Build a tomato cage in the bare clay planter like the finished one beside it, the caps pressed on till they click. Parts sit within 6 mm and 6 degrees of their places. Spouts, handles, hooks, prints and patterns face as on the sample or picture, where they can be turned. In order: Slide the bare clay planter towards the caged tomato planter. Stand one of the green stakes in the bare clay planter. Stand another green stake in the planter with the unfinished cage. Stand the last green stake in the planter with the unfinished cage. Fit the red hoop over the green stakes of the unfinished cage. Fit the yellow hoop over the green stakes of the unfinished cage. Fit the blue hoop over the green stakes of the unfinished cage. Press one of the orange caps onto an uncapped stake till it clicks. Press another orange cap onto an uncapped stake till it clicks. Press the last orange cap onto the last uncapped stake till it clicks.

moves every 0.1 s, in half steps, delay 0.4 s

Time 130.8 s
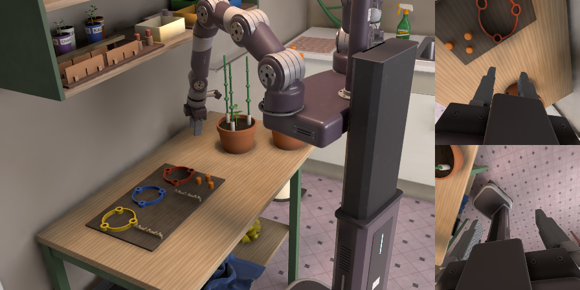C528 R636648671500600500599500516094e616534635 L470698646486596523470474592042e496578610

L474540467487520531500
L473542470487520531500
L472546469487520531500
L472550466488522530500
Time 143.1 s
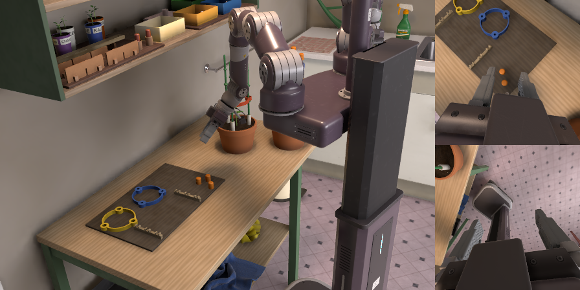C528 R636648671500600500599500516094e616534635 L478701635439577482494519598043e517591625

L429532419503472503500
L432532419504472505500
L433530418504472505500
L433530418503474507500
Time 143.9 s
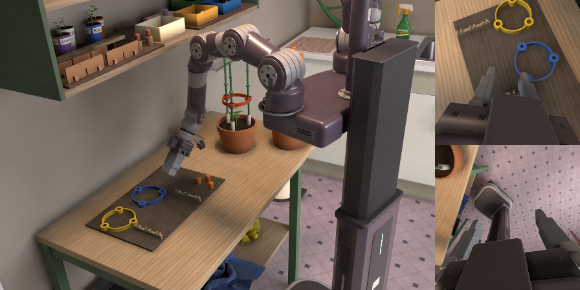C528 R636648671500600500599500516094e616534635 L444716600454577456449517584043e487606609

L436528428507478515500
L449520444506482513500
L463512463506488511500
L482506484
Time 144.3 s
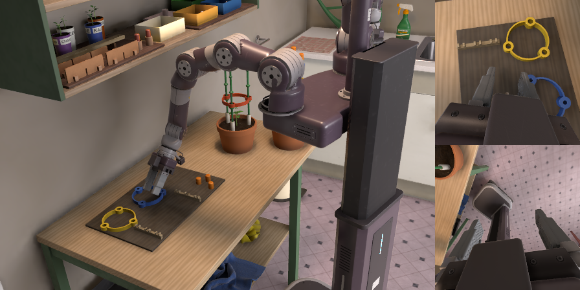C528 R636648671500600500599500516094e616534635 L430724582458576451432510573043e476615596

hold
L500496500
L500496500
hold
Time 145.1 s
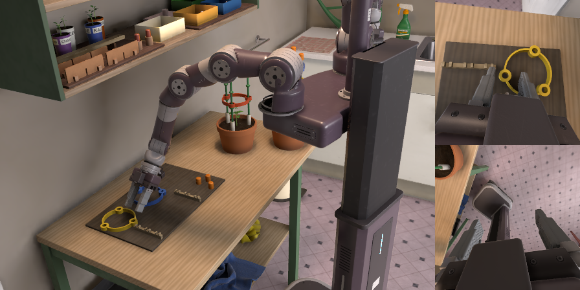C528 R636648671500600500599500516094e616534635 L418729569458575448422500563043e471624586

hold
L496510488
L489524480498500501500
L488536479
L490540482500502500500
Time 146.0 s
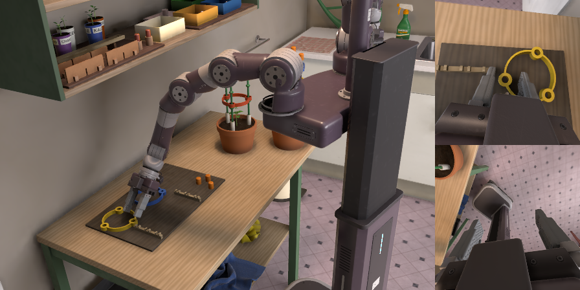C528 R636648671500600500599500516094e616534635 L416734567458574448422500563043e472631583

hold
hold
hold
L497510500503502500462
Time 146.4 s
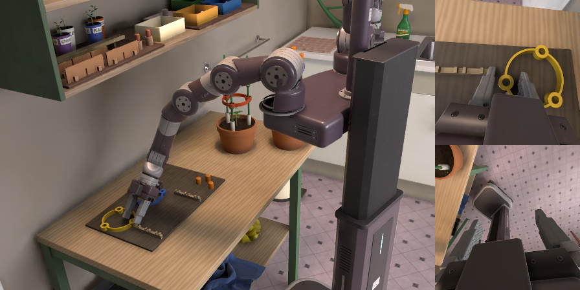C528 R636648671500600500599500516094e617534635 L416739566458574447422501563043e473637582

hold
hold
hold
hold
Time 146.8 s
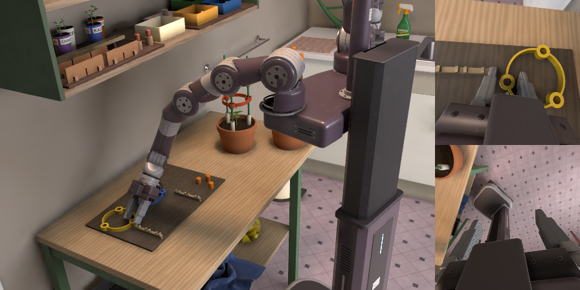C528 R636648671500600500599500516094e617534635 L416739565458574447422501563038e473638582

hold
L497486497
L497462500504502499500
L507436512505506496500
L523422528501510492500
L538418547498516488500
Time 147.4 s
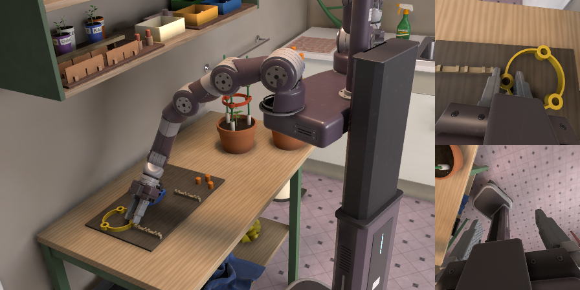C528 R636648671500600500599500516094e616534635 L416739566458574447422501563026e473638582

L548420559496518485500
L551422566496520485500
L551426566497520487500
L553426565497520490500
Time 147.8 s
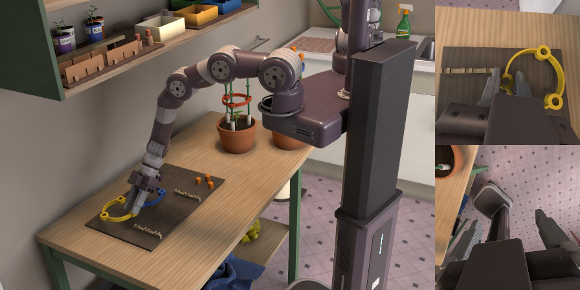C528 R635648671501600500599499516094e616534635 L417728568457576451426501567026e470622584

L553424565498520491500
L553424565499520493500
L553424565501522494500
L553424565502522496500
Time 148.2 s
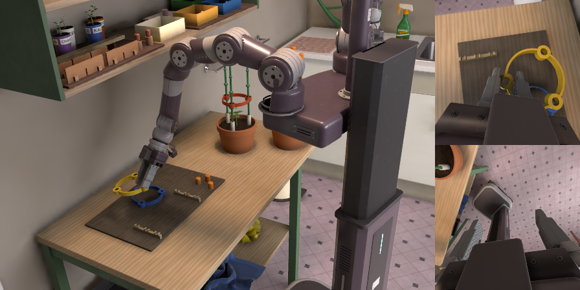C528 R636648671501600500599499516094e616534635 L427712582457579456437509577026e475602594

L553424565502522496500
L553424565503520497500
L553424565504520499500
L551424566506522501500
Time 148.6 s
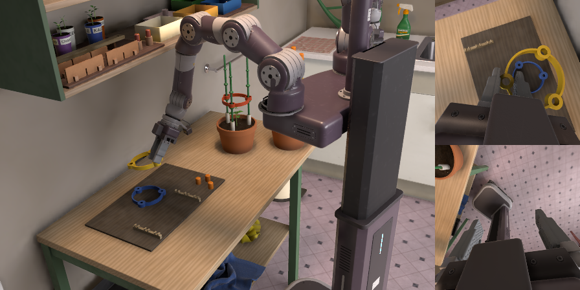C528 R636648671501600500599500516094e616534635 L438696596454581463451512586026e484585601

L550424565507524502500
L552424564508522504500
L553424565508524504500
L553424568509524505500
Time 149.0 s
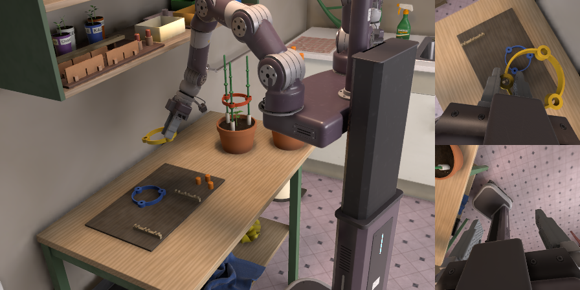C528 R636648671501600500599500516094e616534635 L448682609451582471464511592026e497570604

L553422568509524505500
L553424568509526505500
L551424569511528507500
L552428571512528506500
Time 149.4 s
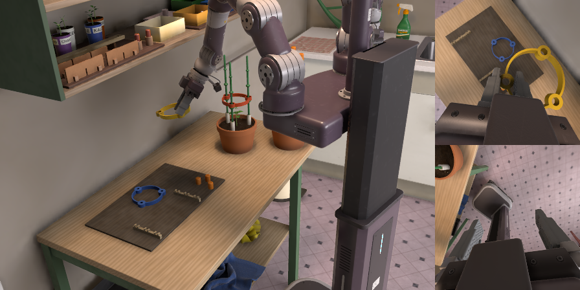C528 R636648671500600500599500516094e616534635 L460664625444582486482504598026e510557603

L555430574512530506500
L559434576509532505500
L560438580509534505500
L562450583508536507500
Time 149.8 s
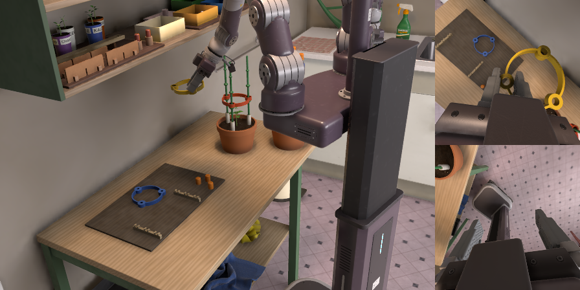C528 R636648671500600500599500516094e616534635 L470650638440580501498498600026e522547599

L563458588505536506500
L566474591499538506500
L568490589495538507500
L562508583494534508500
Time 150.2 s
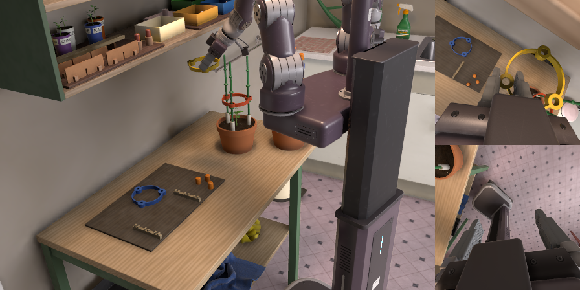C528 R636648671500600500599500516094e616534635 L484635656439576523524490597026e530542595

L555524571491528508500
L537534545493518503500
L515536519498510501500
L501524502500504500500
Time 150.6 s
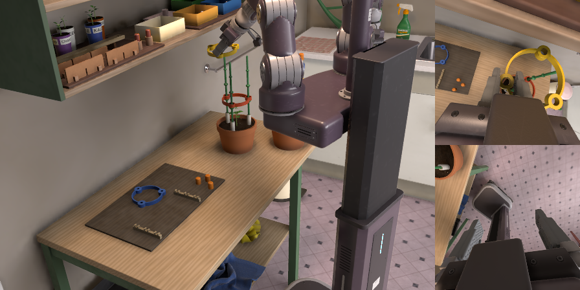C528 R636648671500600500599500516094e616534635 L498629675444574538549493587026e536543599

L499506496
hold
hold
hold
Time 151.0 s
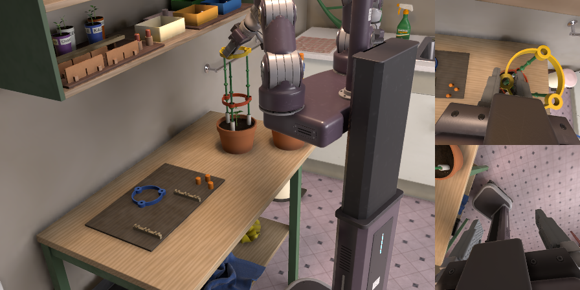C528 R636648671500600500599500516094e616534635 L506636686447574542561499579026e538550608

hold
hold
L498498494
L498498494
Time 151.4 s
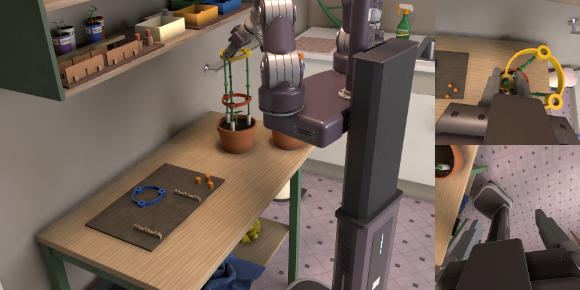C528 R636648671500600500599500516094e616534635 L506637686447574542561499579026e538550608

hold
hold
hold
L498500504498494501500
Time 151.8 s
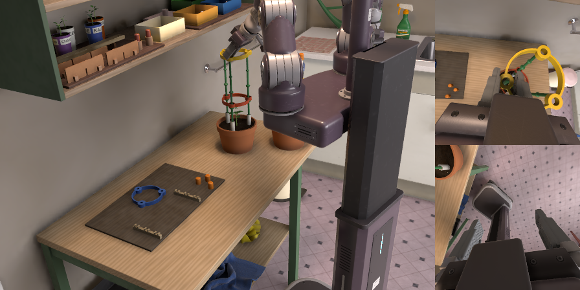C528 R636648671500600500599500516094e616534635 L506637686447574542561499579026e538550608

L498504510497490503500
L501512507498492501500
L501518504
L500518500501498502500
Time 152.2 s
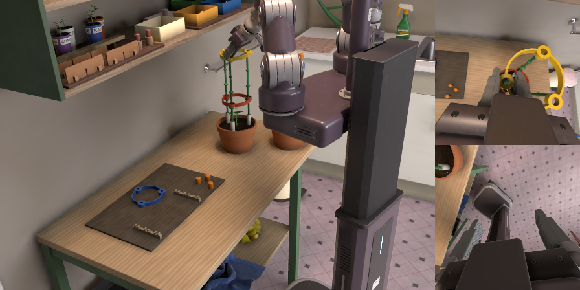C528 R636648671500600500599500516094e616534635 L506637686447574542561499579026e538550608

L499522496
L501534494500500500500
L500544497
L500550497
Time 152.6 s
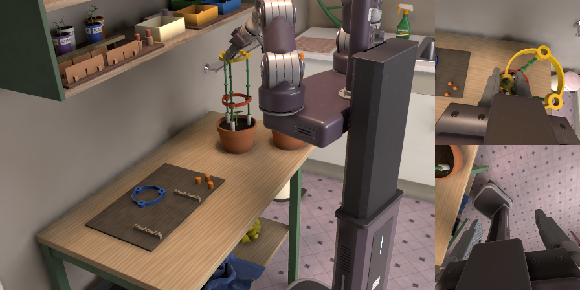C528 R636648671500600500599500516094e616534635 L506640688444574538557501582026e539553612

L500552497
L500552497
L499552496
L499552496
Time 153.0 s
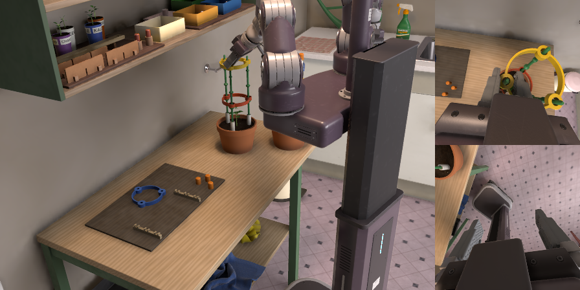C528 R636648671500600500599500516094e616534635 L506648688444574537556501583026e539557615

L500550497
L500540497500502500500
L500528497
L500520497
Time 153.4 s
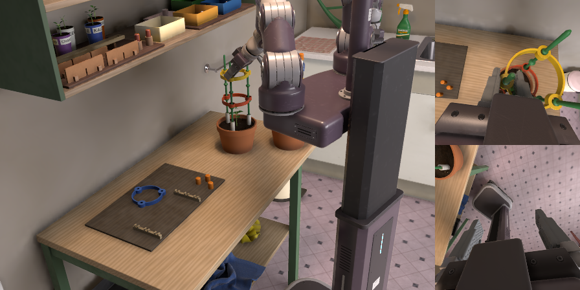C528 R636648671500600500599500516094e616534635 L506660688444574537556501583026e539564619

L500514497
L500508497
hold
hold
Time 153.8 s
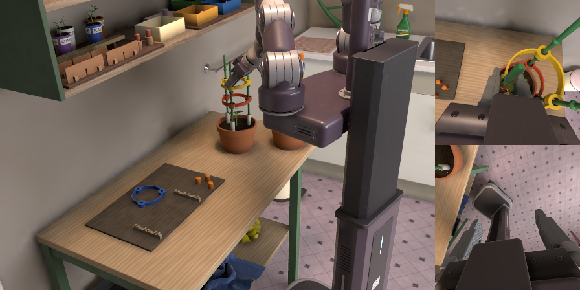C528 R636648671500600500599500516094e616534635 L506668688444574538557501582026e539570623

hold
L499498498500500500516
hold
hold
hold
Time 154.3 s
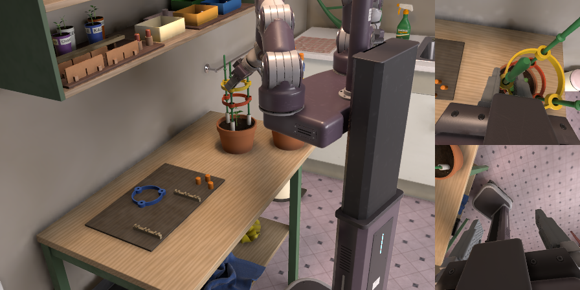C528 R636648671500600500599500516094e616534635 L506670688444574538557501582026e539572623

L499498496
hold
L506492492
L519478482
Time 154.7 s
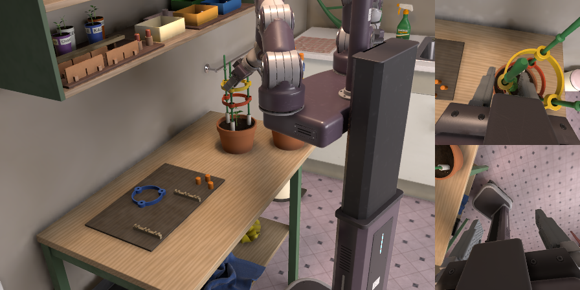C528 R636648671500600500599500516094e616534635 L506670688444574538557501582042e539572623

L531466472
L541458464
L533472452497502503500
L510500436492506506500
L483532429489510509500
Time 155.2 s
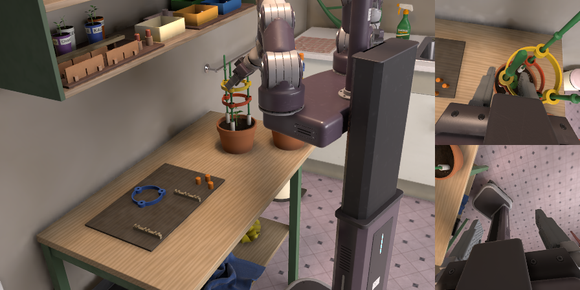C528 R636648671500600500599500516094e616534635 L508668686444574538557501582042e540570622

L457554432486512509500
L441564437488510507500
L435564439490508503500
L431562440491508502500
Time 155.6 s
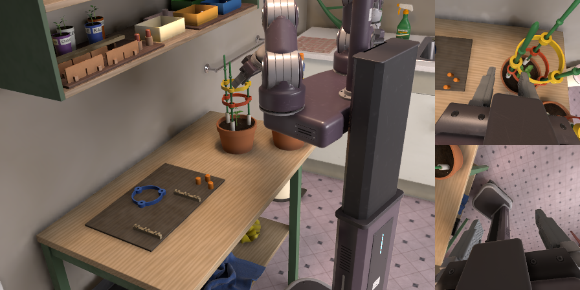C528 R636648671500600500599500516094e616534635 L514663677443573538559504581042e544563617

L429558441493508501500
L429556444493506498500
L427556446495506497500
L426556447496506495500
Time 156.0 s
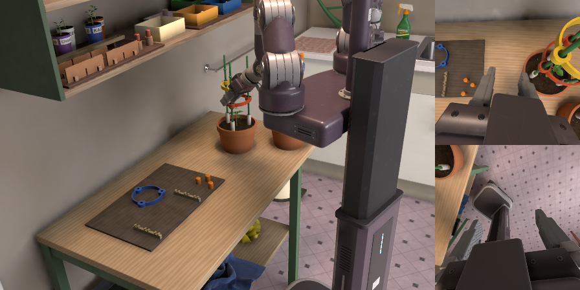C528 R636648671500600500599500516094e616534635 L501678662443574536565515574042e537569618

L425554445498508494500
L426554444498508494500
L428554443499510496500
L429552442501512494500
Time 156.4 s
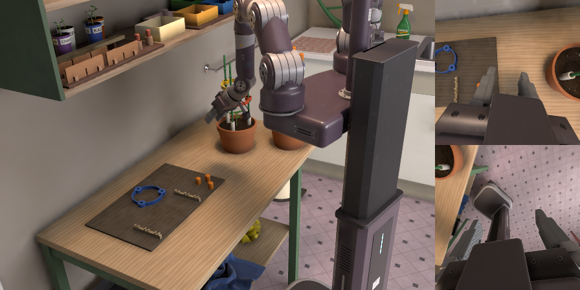C528 R636648671500600500599500516094e616534635 L485690651446576535569517570042e523577617

L432552439501512494500
L435552436502514493500
L437554435503516495500
L439552434506516495500
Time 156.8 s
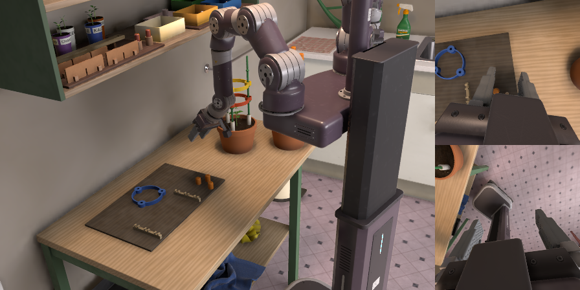C528 R636648671500600500599500516094e616534635 L469703639452579537575515565042e504587611

L440552435510518497500
L443552436513518497500
L445550439514516499500
L453540448514512499500
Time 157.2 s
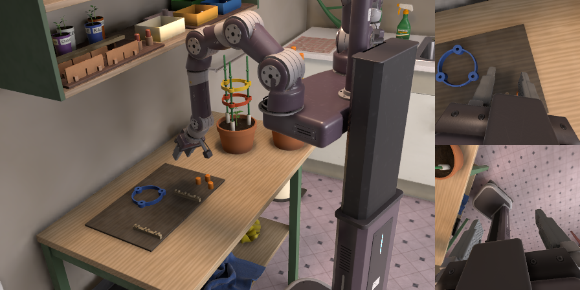C528 R636648671500600500599500516094e616534635 L457713628459581543581510558042e486597598

L465528464512508498500
L480516478507506499500
hold
hold
